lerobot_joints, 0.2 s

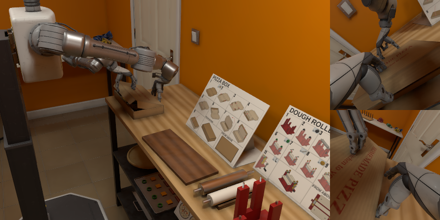R joints 71 18 -83 59 111 -46 -36, 658 68 43, -21 0 -98, 18 98 -4, 99, tips 9 -7 134, 26 108 136, 7 109 135, -10 44 71. L joints 28 40 -65 131 4 -93 79, 492 121 108, 2 0 -100, -100 -1 -2, 75, tips 11 -5 134, 25 -97 136, 6 -95 135, -11 -98 131. Torso joints 893. Base. Camera -49 -1511 810, 39 81 -44, 90 -44 0
{"right_j1.pos": 70.8, "right_j2.pos": 17.6, "right_j3.pos": -82.9, "right_j4.pos": 59.2, "right_j5.pos": 110.6, "right_j6.pos": -46.1, "right_j7.pos": -35.9, "right_grip.pos": 96, "right_thumb_x.pos": 9.2, "right_thumb_y.pos": -7.0, "right_thumb_z.pos": 133.7, "right_index_x.pos": 25.6, "right_index_y.pos": 108.5, "right_index_z.pos": 135.5, "right_middle_x.pos": 6.6, "right_middle_y.pos": 108.7, "right_middle_z.pos": 135.4, "right_ring_x.pos": -10.4, "right_ring_y.pos": 43.7, "right_ring_z.pos": 71.3, "left_j1.pos": 28.1, "left_j2.pos": 40.1, "left_j3.pos": -65.1, "left_j4.pos": 131.3, "left_j5.pos": 3.9, "left_j6.pos": -93.5, "left_j7.pos": 78.9, "left_grip.pos": 73, "left_thumb_x.pos": 11.1, "left_thumb_y.pos": -4.8, "left_thumb_z.pos": 133.8, "left_index_x.pos": 24.8, "left_index_y.pos": -97.0, "left_index_z.pos": 135.6, "left_middle_x.pos": 6.4, "left_middle_y.pos": -95.3, "left_middle_z.pos": 135.2, "left_ring_x.pos": -11.4, "left_ring_y.pos": -97.6, "left_ring_z.pos": 131.4, "t1.pos": 892.5, "forward.pos": 0.0, "left.pos": 0.0, "turn_left.pos": 0.0}

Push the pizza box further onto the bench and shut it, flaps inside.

{"right_j1.pos": 70.8, "right_j2.pos": 17.7, "right_j3.pos": -82.9, "right_j4.pos": 59.9, "right_j5.pos": 110.6, "right_j6.pos": -46.6, "right_j7.pos": -36.4, "right_grip.pos": 96, "right_thumb_x.pos": 9.1, "right_thumb_y.pos": -6.4, "right_thumb_z.pos": 133.8, "right_index_x.pos": 25.5, "right_index_y.pos": 107.9, "right_index_z.pos": 135.6, "right_middle_x.pos": 7.3, "right_middle_y.pos": 108.4, "right_middle_z.pos": 135.4, "right_ring_x.pos": -10.4, "right_ring_y.pos": 43.6, "right_ring_z.pos": 71.1, "left_j1.pos": 28.1, "left_j2.pos": 39.9, "left_j3.pos": -65.2, "left_j4.pos": 129.3, "left_j5.pos": 2.7, "left_j6.pos": -91.5, "left_j7.pos": 78.8, "left_grip.pos": 72, "left_thumb_x.pos": 11.3, "left_thumb_y.pos": -4.7, "left_thumb_z.pos": 133.8, "left_index_x.pos": 24.8, "left_index_y.pos": -97.0, "left_index_z.pos": 135.6, "left_middle_x.pos": 6.3, "left_middle_y.pos": -95.1, "left_middle_z.pos": 135.4, "left_ring_x.pos": -11.5, "left_ring_y.pos": -97.4, "left_ring_z.pos": 131.4, "t1.pos": 892.4, "forward.pos": 0.1, "left.pos": 0.0, "turn_left.pos": 0.0}
